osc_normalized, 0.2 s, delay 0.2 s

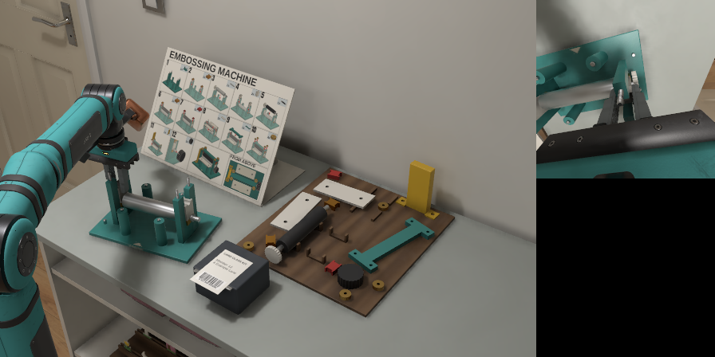R 579 90 105, 0 0 -100, 13 99 0, 22. Base. Camera -660 -690 1117, 77 26 -58, 29 -96 -3

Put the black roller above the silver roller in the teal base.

[0.001, -0.002, 0.021, 0.000, 0.000, 0.000, 0.20, 0.000, 0.000, 0.000]
